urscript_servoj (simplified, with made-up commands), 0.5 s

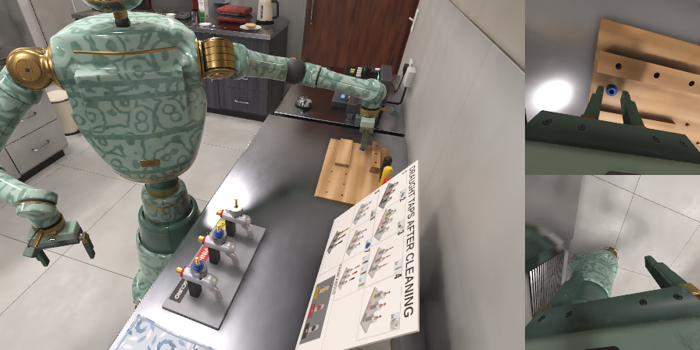R joints 18 47 -45 116 77 -109 84, 327 -250 822, 0 0 -100, 0 -100 0, 110. L joints 129 121 -118 61 103 -95 32, 96 786 937, 4 7 -100, 85 -53 0, 31. Torso joints 391. Base. Camera 987 142 1561, -76 20 -61, 24 97 2
right: servoj([0.3193, 0.8128, -0.7816, 2.0252, 1.3451, -1.9078, 1.4689])
right: rq_move(0)
left: servoj([2.2495, 2.1056, -2.0615, 1.0657, 1.7921, -1.6575, 0.5626])
left: rq_move(183)
set_torso([0.391])
set_base([0.000, 0.000, 0.0000])

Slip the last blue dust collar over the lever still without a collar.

left: servoj([2.2730, 2.1061, -2.1032, 1.0453, 1.7804, -1.6217, 0.5399])
set_base([0.000, 0.000, 0.0001])
